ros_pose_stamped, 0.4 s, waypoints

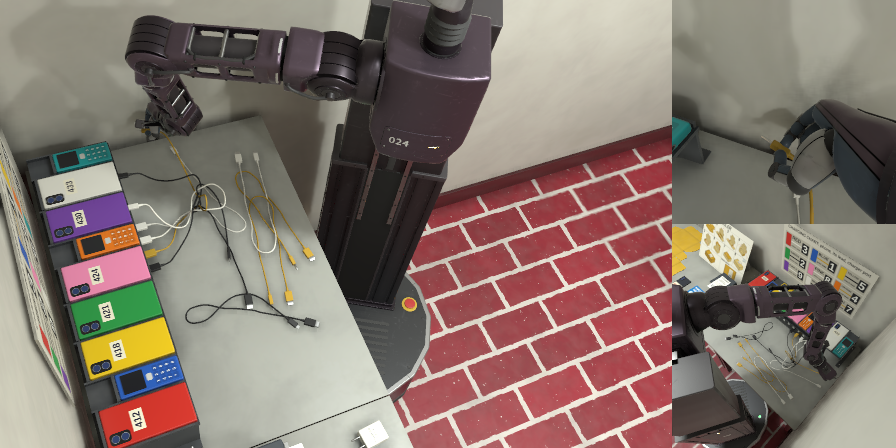R -72 -556 94, 12 -33 -94, -94 -35 1, 0, tips 16 30 90, 16 46 91, 6 38 52, -9 36 47, -18 35 43. Base. Camera 948 -175 1450, -53 4 -84, -11 99 12
pose: {position: {x: -0.0721, y: -0.5560, z: 0.0936}, orientation: {x: 0.809, y: -0.560, z: 0.145, w: 0.106}}
gripper: {position: 0.0000}
thumb: {thumb_x: 0.0159, thumb_y: 0.0300, thumb_z: 0.0903}
index: {index_x: 0.0156, index_y: 0.0461, index_z: 0.0912}
middle: {middle_x: 0.0057, middle_y: 0.0381, middle_z: 0.0524}
ring: {ring_x: -0.0088, ring_y: 0.0357, ring_z: 0.0473}
little: {little_x: -0.0183, little_y: 0.0350, little_z: 0.0427}
base: {forward: 0.0000, left: 0.0000, turn_left: 0.000}

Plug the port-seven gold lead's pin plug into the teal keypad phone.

pose: {position: {x: -0.0520, y: -0.5619, z: 0.0945}, orientation: {x: 0.825, y: -0.535, z: 0.153, w: 0.096}}
thumb: {thumb_x: 0.0165, thumb_y: 0.0369, thumb_z: 0.0871}
index: {index_x: 0.0166, index_y: 0.0408, index_z: 0.0886}
middle: {middle_x: 0.0057, middle_y: 0.0381, middle_z: 0.0523}
ring: {ring_x: -0.0090, ring_y: 0.0359, ring_z: 0.0473}
little: {little_x: -0.0178, little_y: 0.0343, little_z: 0.0435}
